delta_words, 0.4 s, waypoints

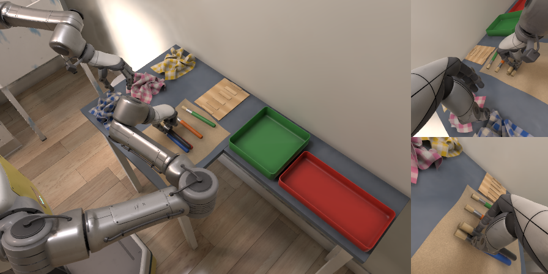R -206 939 683, 4 100 -4, 75 0 66, 3, tips 16 37 134, 17 63 135, 7 49 68, -11 47 60. L -365 815 785, 3 99 -11, -97 0 -24, 44, tips 14 -21 134, 25 -81 136, 6 -81 136, -11 -81 131. Base. Camera 968, -6 83 56, 100 7 0

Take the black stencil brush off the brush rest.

R right 0 open 1t500499500i499500500m500500500r500500500 L right 0 open 1t500500500i500500500m500500500r500500500 B500500500
